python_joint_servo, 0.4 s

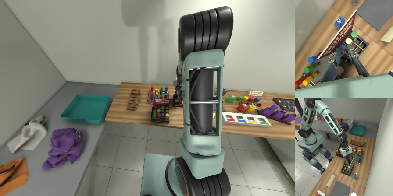R joints -18 34 -22 109 0 22 37, 573 -63 93, 27 -21 -94, -59 -81 1, 26. Torso joints 397. Base. Camera -2 144 680, 65 7 -76, 11 -99 0
arm.servo_j([-0.306, 0.595, -0.391, 1.907, -0.007, 0.392, 0.641])
arm.gripper.move(0.026)
torso.move(0.397)
base.move(0.000, 0.000, 0.000)

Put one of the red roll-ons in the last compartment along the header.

arm.servo_j([-0.417, 0.526, -0.441, 1.932, -0.034, 0.453, 0.714])
arm.gripper.move(0.031)
